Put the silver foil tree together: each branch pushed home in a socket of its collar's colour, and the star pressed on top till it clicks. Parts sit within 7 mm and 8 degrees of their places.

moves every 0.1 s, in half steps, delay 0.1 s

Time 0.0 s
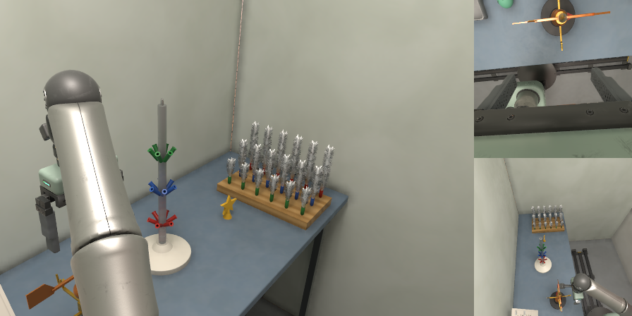C526 R442607388500600500559500581110e476596318

hold
R500498500
R500490500e500490500
R500482500e500480500
R500474500e500470498
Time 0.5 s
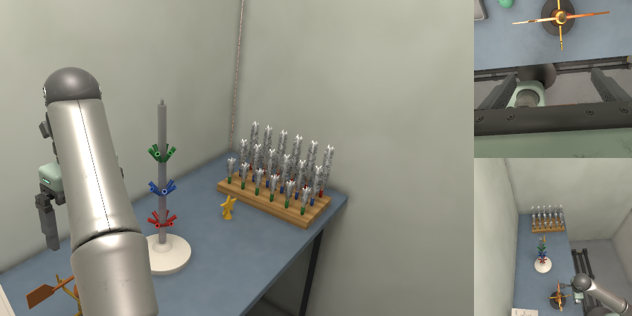C526 R442605388500600500559500581110e476593318

R500466500e500464498
R500458500e500460502
R500450500e497462506
R500450500e498460504
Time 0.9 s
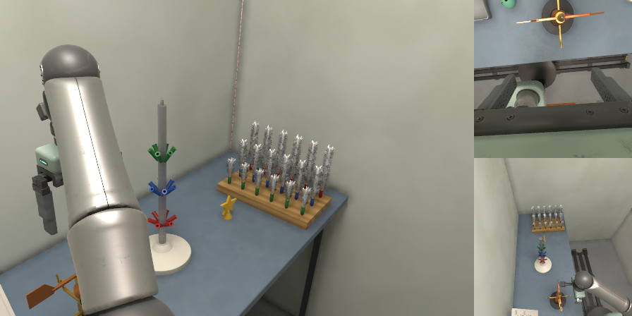C526 R442594388500600500559500580110e475585319

R500454500e500458500
R500454500e500456498
R500456500e500456500
R500454500e500456500
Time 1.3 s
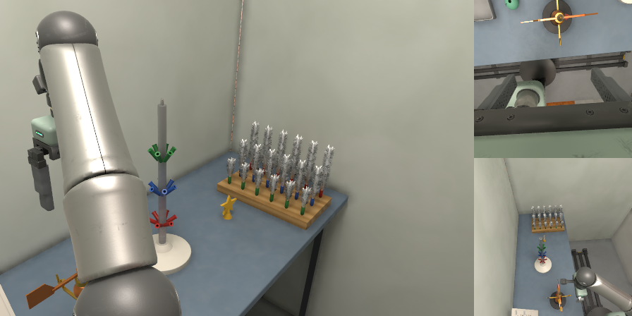C526 R442584388500600500559500581110e475575319

R500454500e500456500
R500456500e500458500
R500456500e500458500
R500456500e500458500
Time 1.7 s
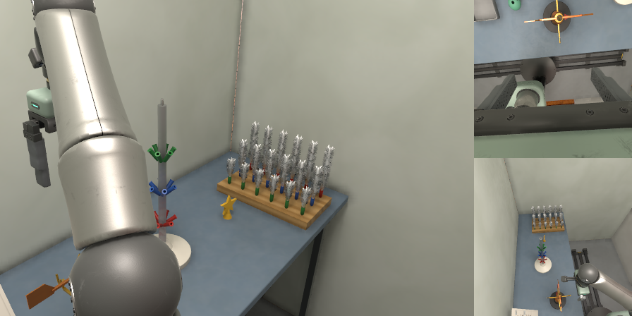C526 R442575388500600500559500581110e475565319

R500456500e500458500
R500456500e500458500
R500454500e500458500
R500456500e500458500
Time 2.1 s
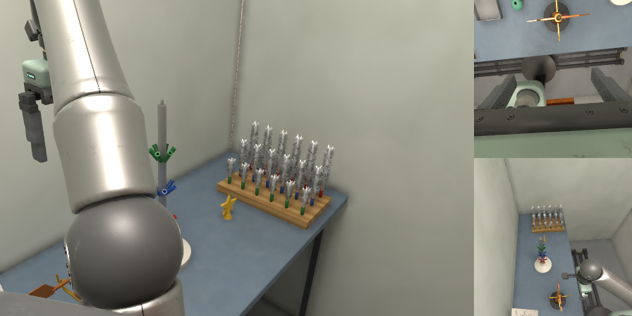C526 R442565388500600501559500580110e475555319

R500454500e500458500
R500454502e500458500
R500456500e500458500
R500458500e500456500
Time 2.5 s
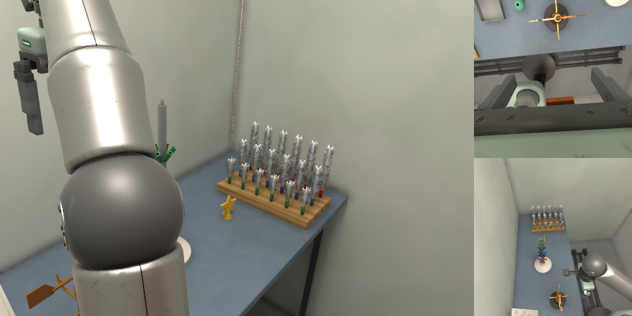C526 R442555388500600500559500581110e475545319

R500456500e500458500
R500454500e500458500
R500458500e500458500
R500466500e502458496
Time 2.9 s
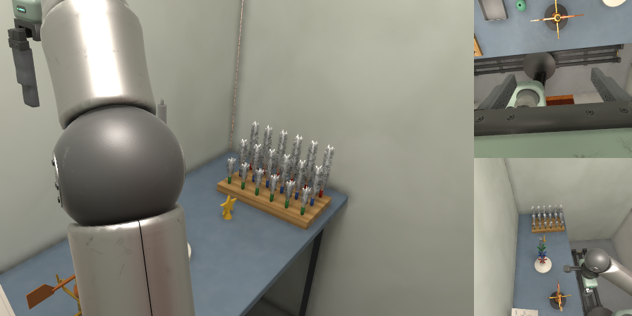C526 R442546388500600500559500581110e475535319

R500476500e503464494
R500486500e502478496
R498494500e500492500
hold
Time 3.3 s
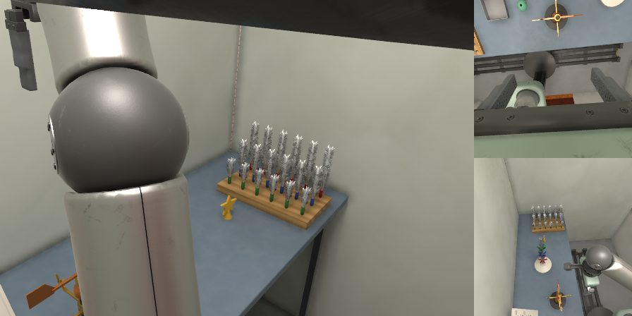C526 R442542388500600500559500580110e476530318

hold
hold
B500498499
B500493496
B500486491
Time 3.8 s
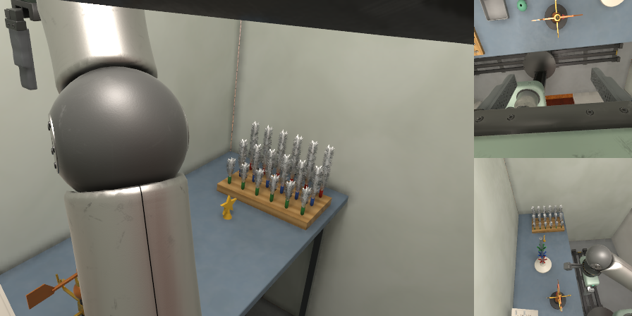C526 R443542389500600500560500580110e477530319

B501479486
B501472482
B501465478
B502458474
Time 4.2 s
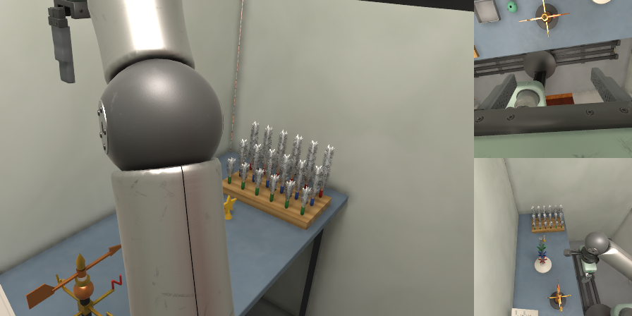C526 R458542404500600500565500576110e486530330

B503453471
B505448468
B507443465
B509439462
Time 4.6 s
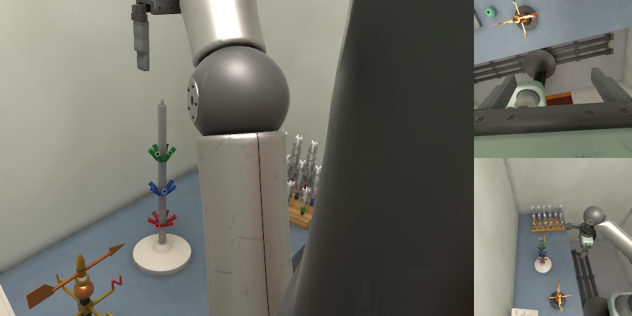C526 R480542425500600500571500570110e503530351

B511436460
B514434459
B516433458
B518432457
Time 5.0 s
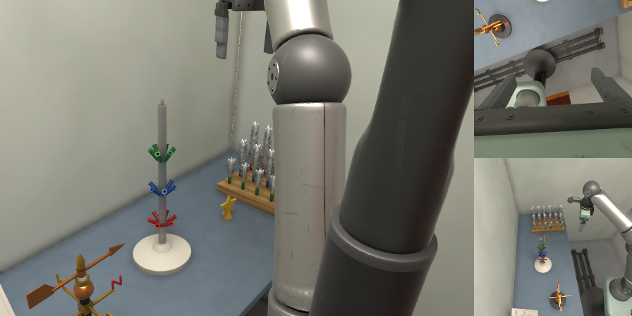C526 R517542457500600500581500559110e526530377

B521433457
B523435458
B524438459
B524441461
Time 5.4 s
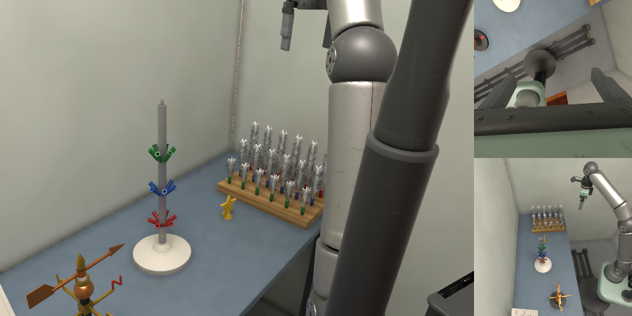C526 R551542484500600500588500548110e550530404

B525445463
B526450465
B524455468
B522460471
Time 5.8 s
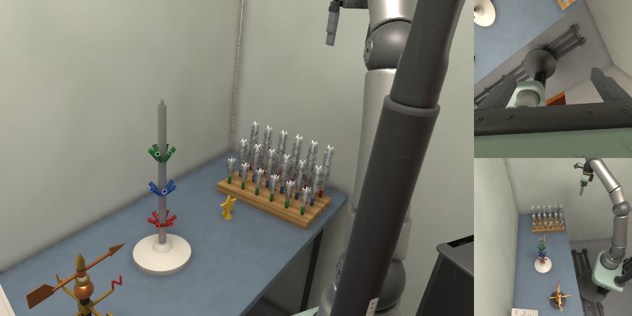C526 R578542504500600500592500539110e570530425

B521466475
R498500500 B518471479
B514477483
B511484487
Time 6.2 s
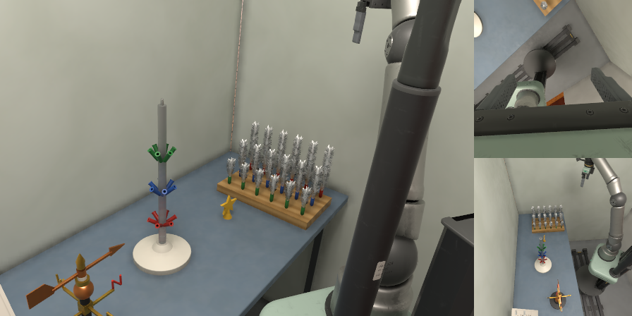C526 R593542514500600500594500534110e582530437

B508490492
B504495496
hold
hold
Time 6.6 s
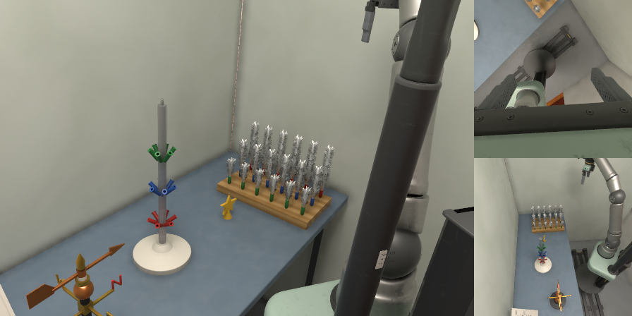C526 R596542516500600500595500532110e585530440

hold
hold
hold
hold
R507522505502500500460
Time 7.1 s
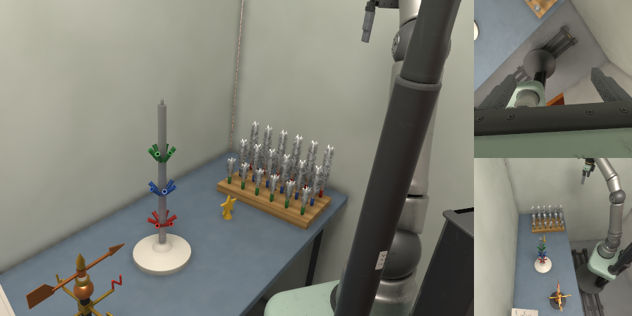C526 R596542516500600500595500532110e584530440

R515546508504500502460
R521562511509498505460
R526572514517496508484
R528574514525496511500
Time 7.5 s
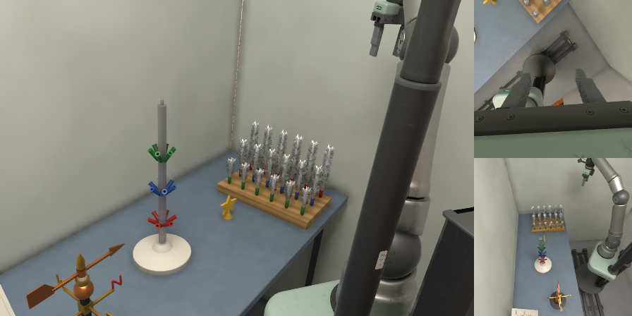C526 R601555519496600507594501534058e585527431

R530570514530496514500
R528566516532496514500
R526564515532494516500
R524564515532494516500
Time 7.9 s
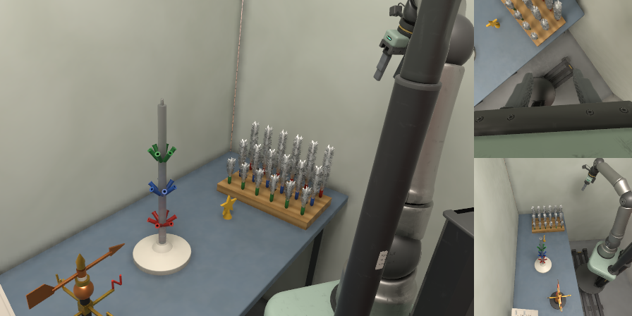C526 R607572523483593532592504538058e585525421

R524562517532494516500
R522562519530492518500
R521564521530492518500
R519566523530494518500
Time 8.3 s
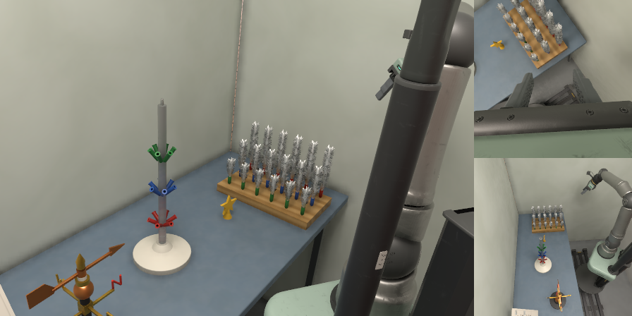C526 R612585526470582549590506544058e586524419

R517566522530494518500
R513564524530492518500
R511564526530490518500
R507564527528490518500
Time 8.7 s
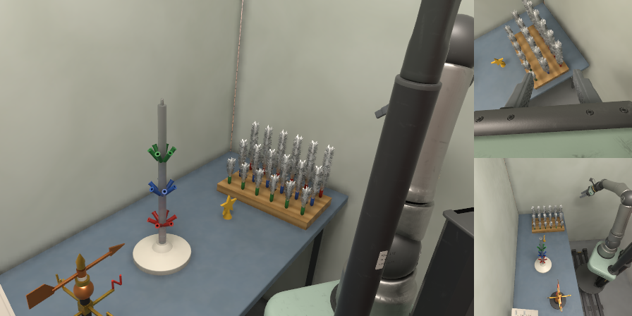C526 R615599532457564564586508551058e592527426

R504566529528492520500
R502564529528492520500
R502564531528490520500
R498564530528488520500
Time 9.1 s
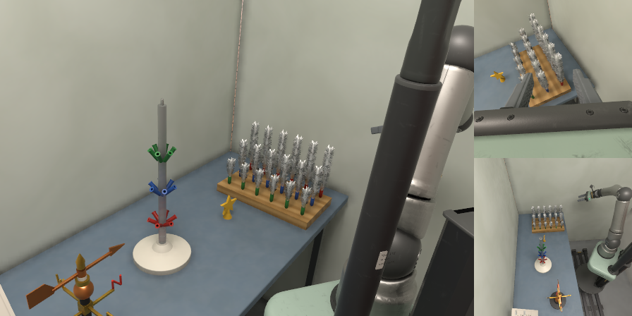C526 R615616539442539572580509560058e604534440

R496564532528488520500
R492562531528490520500
R490562533528490520500
R490562533525488521500
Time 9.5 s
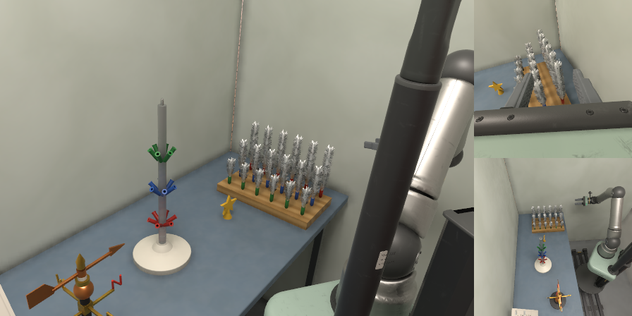C526 R614628545433518572574507567058e619549455

R488562533525486521500
R486562530525486521500
R484562532526488519500
R482564534524488519500
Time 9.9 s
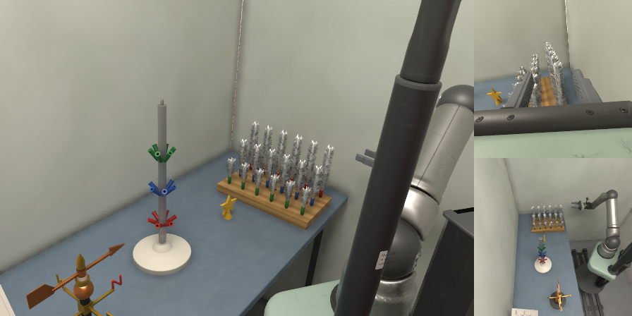C526 R610644554424490564565503576058e631572469

R480564534522486519500
R477566535516490514500
R475564535511494509500
R472550531507496507500
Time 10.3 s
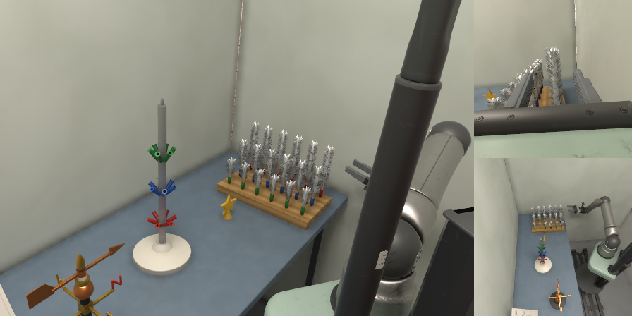C526 R605658561421475556558500581058e635596478

R471534524
R467512522
R471496520
R482496512
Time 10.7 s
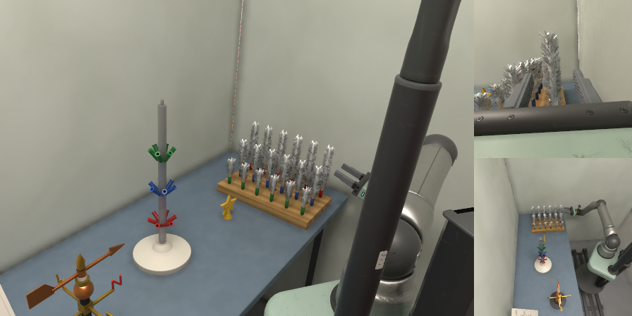C526 R599660566421474556558500581058e632602482

hold
hold
hold
R484494512
R464486526
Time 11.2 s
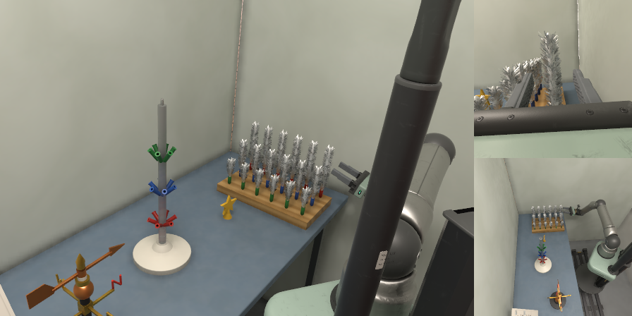C526 R597659567422474556558500581058e631602482

R451484532
R451484534
R462488527
R473490519
